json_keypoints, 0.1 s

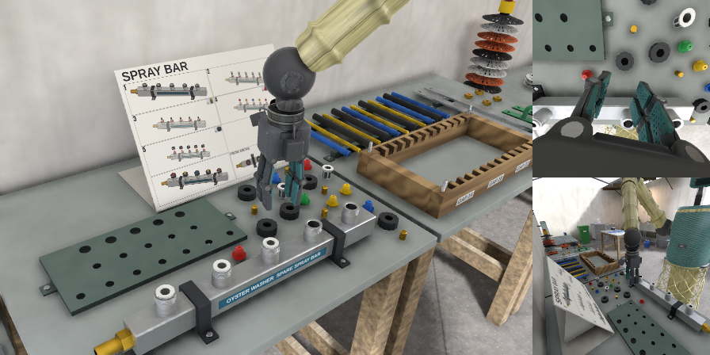R 716 -97 116, -1 1 -100, -48 -88 0, 44. Base. Camera 273 530 613, 52 -68 -52, -77 -63 6
{"arm": {"points": [716.9, -97.6, 235.8, 731.2, -68.5, 115.9, 700.5, -125.0, 115.7]}, "base": [0.0, 0.0, 0.000]}

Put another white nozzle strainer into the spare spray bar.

{"arm": {"points": [745.4, -142.6, 227.9, 758.4, -113.6, 107.8, 730.9, -171.8, 108.0]}}
